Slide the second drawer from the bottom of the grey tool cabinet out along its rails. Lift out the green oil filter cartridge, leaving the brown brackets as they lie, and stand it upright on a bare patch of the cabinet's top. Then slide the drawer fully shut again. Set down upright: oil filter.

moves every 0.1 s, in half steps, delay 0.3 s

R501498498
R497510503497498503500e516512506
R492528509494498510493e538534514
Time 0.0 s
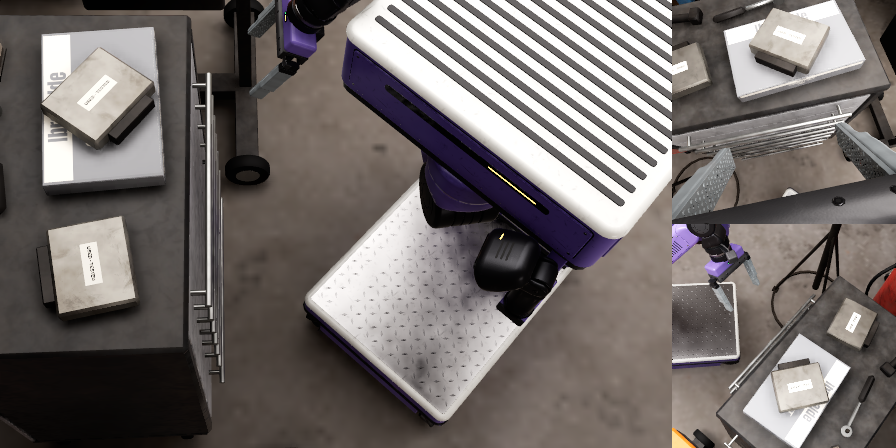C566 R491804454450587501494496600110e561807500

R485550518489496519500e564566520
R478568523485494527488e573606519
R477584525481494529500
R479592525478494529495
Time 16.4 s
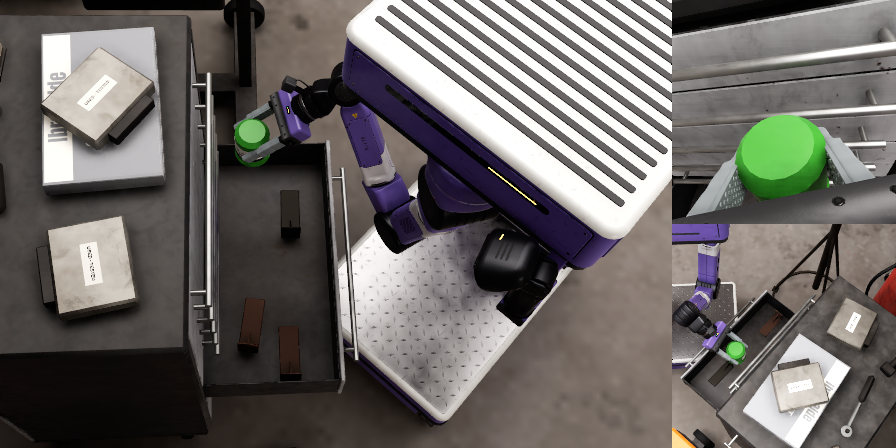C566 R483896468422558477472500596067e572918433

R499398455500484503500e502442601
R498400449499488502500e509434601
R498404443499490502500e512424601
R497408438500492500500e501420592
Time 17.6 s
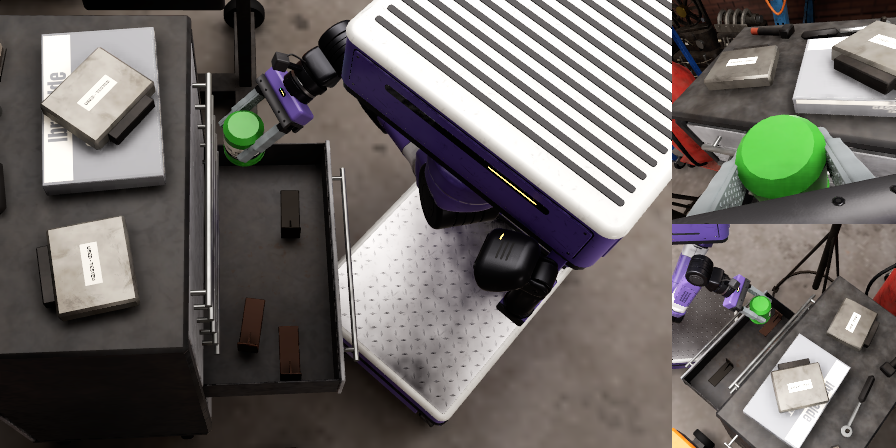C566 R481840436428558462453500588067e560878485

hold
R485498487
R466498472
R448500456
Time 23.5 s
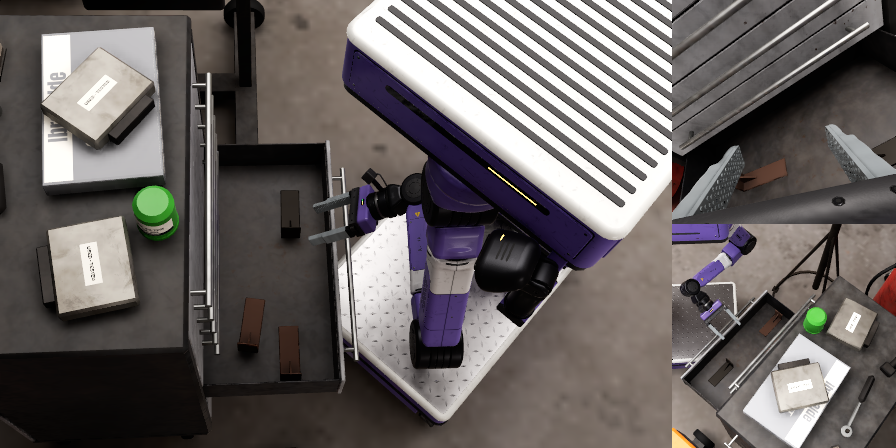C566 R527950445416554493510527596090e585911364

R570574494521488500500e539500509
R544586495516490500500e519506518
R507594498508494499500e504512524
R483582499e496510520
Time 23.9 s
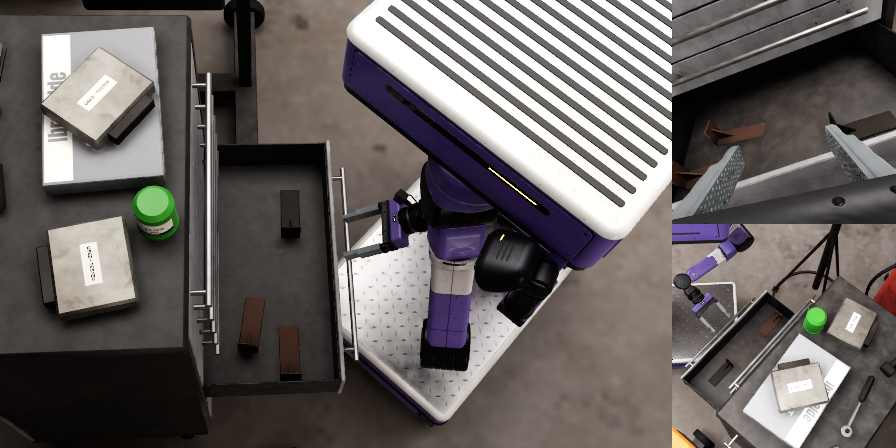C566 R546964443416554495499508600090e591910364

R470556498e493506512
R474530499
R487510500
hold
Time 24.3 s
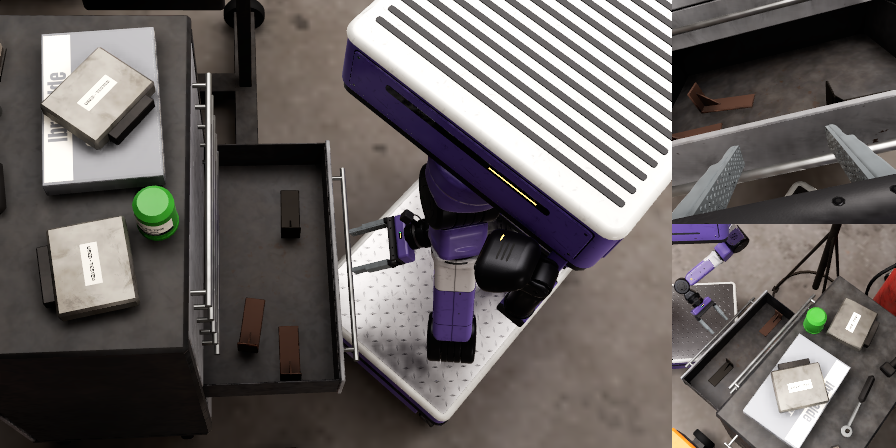C566 R549983442416554495494500600090e593912369

R500498500
hold
R492498501
R477498499
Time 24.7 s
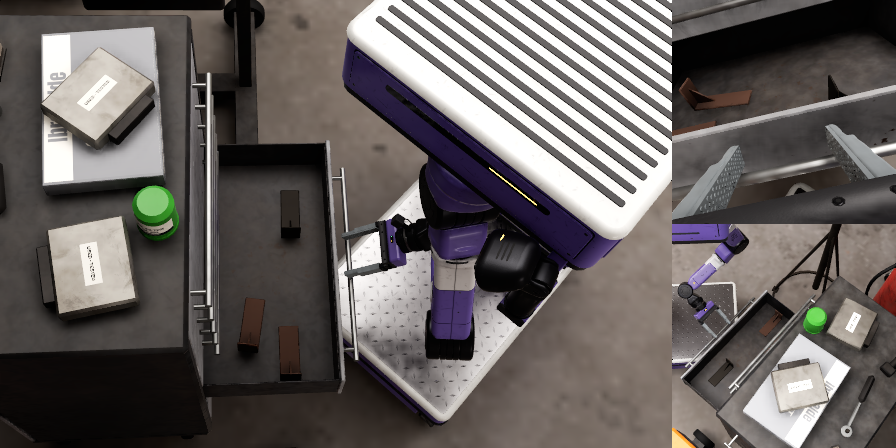C566 R546988442417555495494500600090e592913370

R464498499
R457498498
R440498497e488498493
R420498493e482498493
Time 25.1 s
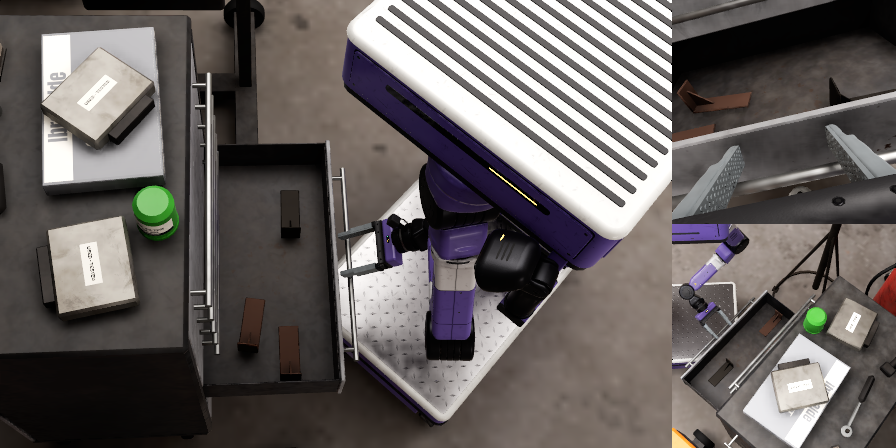C566 R543988442417555495494500600090e592913369

R403498494e485500496
R393498494e487502500
R390498494e485504506
R390496494e484506510
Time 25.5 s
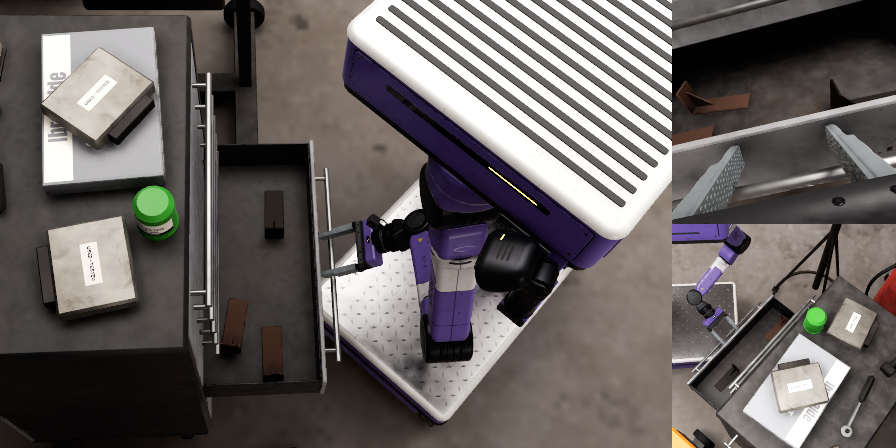C566 R529988441417555495494500600090e590912368

R390496494e484508516
R390496494e483510520
R391498493e481510526
R391498493e480512533
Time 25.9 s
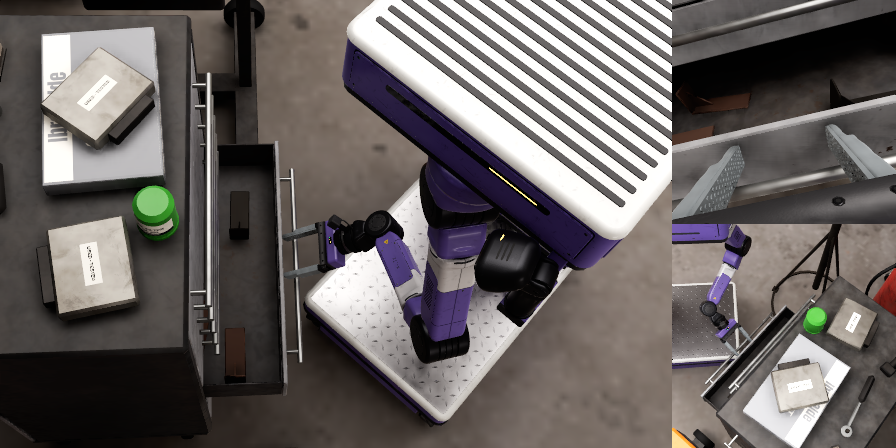C566 R506988440417555495494500600090e587913370

R396498494e480512536
R400496495e479514540
R417496496
R440496497
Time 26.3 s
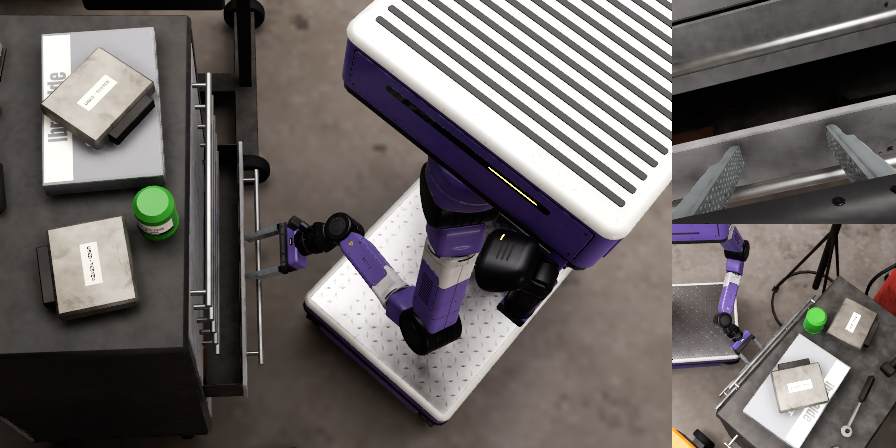C566 R483988438417555495494500600090e583916376

R459498497
R466498497
R470498498
R472498500
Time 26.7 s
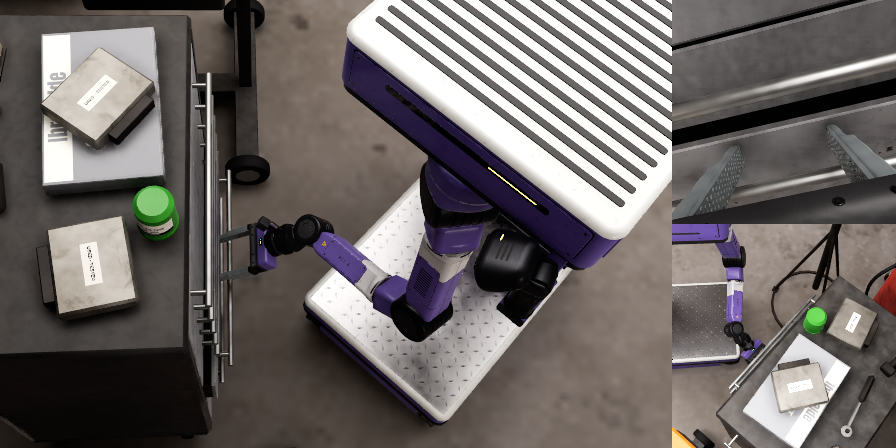C566 R467988438417555495494500600090e580919384

R480498499
R500498500
hold
hold
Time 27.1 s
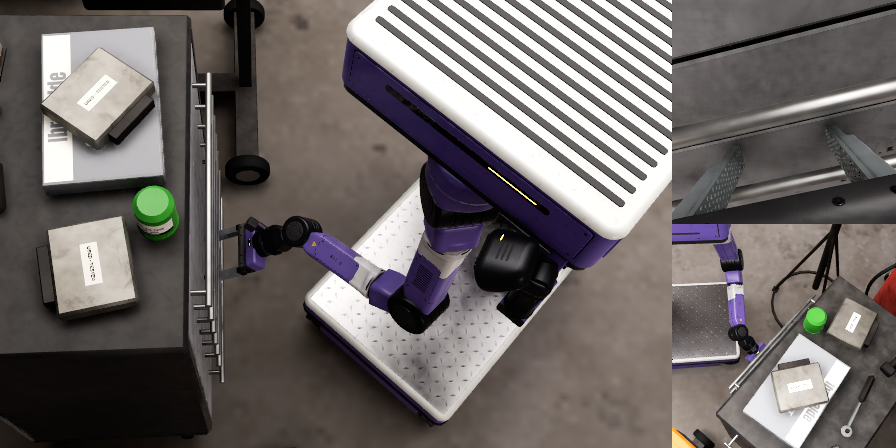C566 R461987437417555496495500600090e578920389

hold
hold
R502496501
R514486502
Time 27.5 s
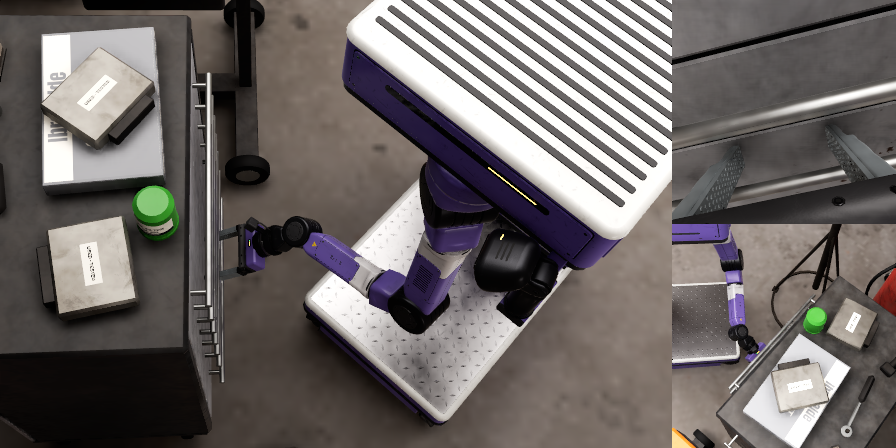C566 R461988437417555495494500600090e579920389

R533476504
R557460506
R576446506e520482436
R583444504e520480436
R578448503e520480449
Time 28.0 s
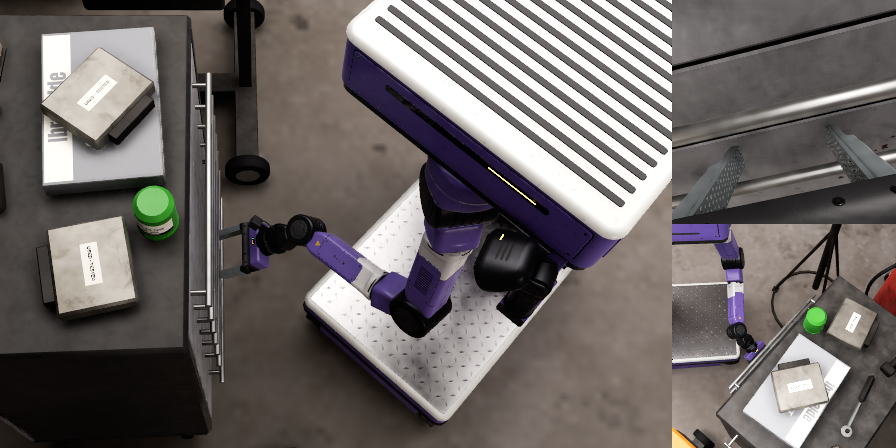C566 R464985437417555495494500600090e580919386

R560460503e515486466
R539474504500500500500
R519486503
hold
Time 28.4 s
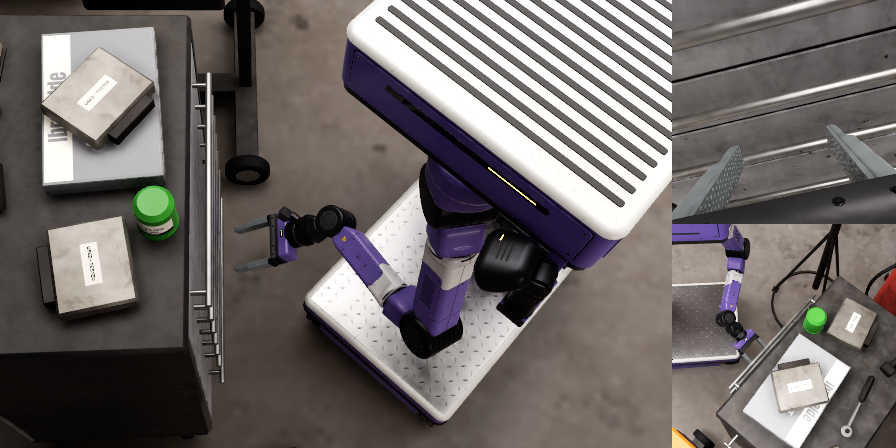C566 R482973438417555496495500600090e584915373

hold
R500498500
hold
hold
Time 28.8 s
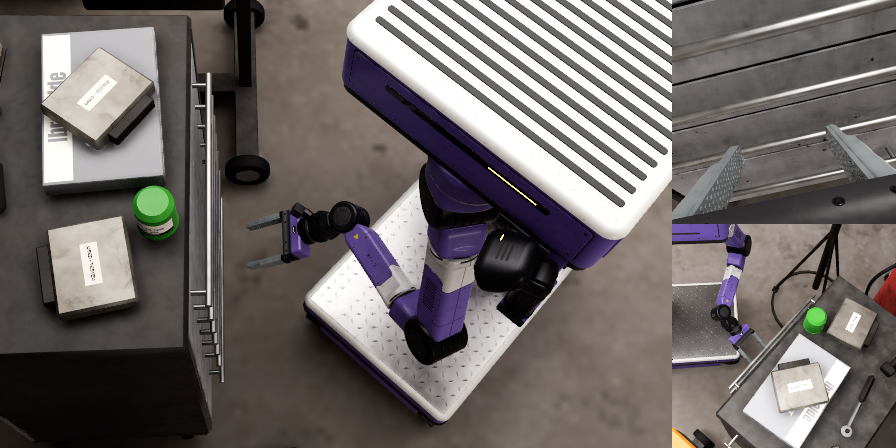C566 R487970439417555496495500600090e586914370

hold
hold
hold
hold
